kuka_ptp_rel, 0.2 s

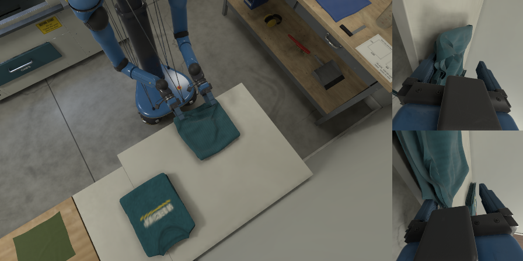R joints -26 -6 110 -41 -39 -48, 578 -77 61, 96 0 -28, 28 0 96, 94. L joints -15 -7 112 -18 -37 109, 588 126 60, 94 -5 -34, 34 -2 94, 94. Torso joints 608. Base. Camera 1003 -234 1243, -26 16 -95, 52 85 0

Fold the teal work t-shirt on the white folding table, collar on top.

R: PTP_REL {A1 0.36, A2 0.86, A3 0.28, A4 3.19, A5 -2.11, A6 -2.81}
L: PTP_REL {A1 0.05, A2 2.50, A3 0.55, A4 2.55, A5 -7.85, A6 -2.53}
